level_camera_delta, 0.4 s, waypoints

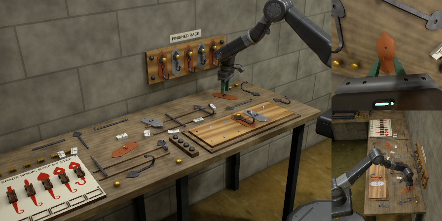R 286 735 1753, -6 100 4, -57 0 -82, 38. Base. Camera 1572, -2 43 90, 100 5 0

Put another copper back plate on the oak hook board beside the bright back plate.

R499519501500500500500
